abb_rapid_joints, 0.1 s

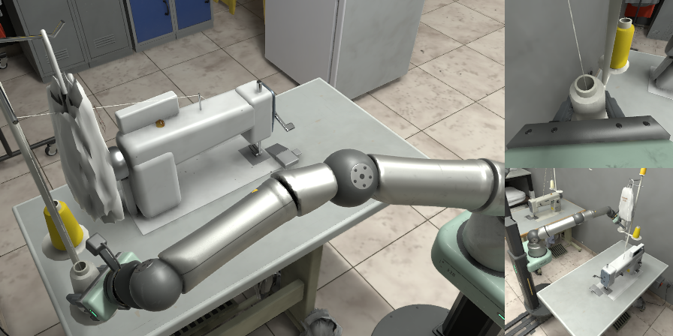R joints 30 69 50 43 -100 64 81, 815 -331 219, 38 -71 -60, -88 -47 0, 51. Torso joints 490. Base. Camera 831 247 992, -39 -60 -70, -83 56 -1
MoveAbsJ [29.9,69.5,50.0,42.7,-99.8,63.7,80.8], vmax, fine, tool0;
g_MoveTo 51.2;
Set_torso [489.8];
Set_base [0.0,0.0,0.0];

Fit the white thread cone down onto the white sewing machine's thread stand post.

MoveAbsJ [30.0,69.5,49.9,43.0,-99.8,63.6,81.1], vmax, fine, tool0;
g_MoveTo 91.2;
Set_base [-0.1,0.0,0.0];
